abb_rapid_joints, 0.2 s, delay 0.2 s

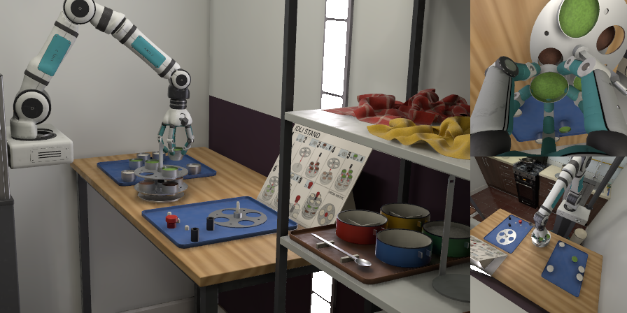R joints 12 21 110 -1 52 -129, 530 -103 159, -5 0 -100, -46 89 2, 51, tips 0 -33 147, 32 -10 147, 20 28 147, -20 27 146, -31 -10 147. Torso joints 724. Base. Camera -348 -2232 707, 45 86 -24, 89 -46 2
MoveAbsJ [12.0,20.8,110.3,-1.0,51.7,-128.9], vmax, fine, tool0;
g_MoveTo 51.0;
Set_thumb [0.0,-32.6,146.7];
Set_index [31.9,-10.3,146.8];
Set_middle [20.3,27.6,146.5];
Set_ring [-19.6,27.4,146.5];
Set_little [-31.3,-9.7,146.9];
Set_torso [724.3];
Set_base [0.0,0.0,0.0];

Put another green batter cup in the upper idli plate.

MoveAbsJ [13.4,20.0,111.3,-1.6,51.7,-130.0], vmax, fine, tool0;
g_MoveTo 36.4;
Set_thumb [0.0,-18.5,141.1];
Set_index [12.2,-4.0,138.2];
Set_middle [9.1,11.5,138.9];
Set_ring [-10.1,12.0,138.7];
Set_little [-11.5,-4.5,138.1];
Set_base [-0.1,-0.2,0.0];
